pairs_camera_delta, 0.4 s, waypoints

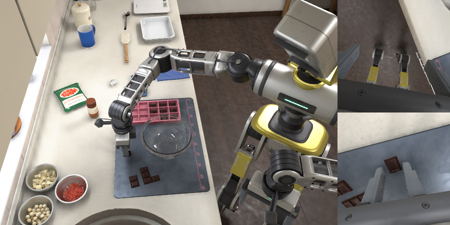R -162 137 1201, 0 68 73, -6 -73 68, 31. L 249 258 829, 0 68 73, -83 -41 38, 110. Base. Camera 1011, 0 -68 -73

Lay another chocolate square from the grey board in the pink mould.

R: position x=+2 y=+14 z=+13 rotation rx=+0.1 ry=-5.4 rz=-5.9 | base forward=+0 left=+0 turn_left=+0.0
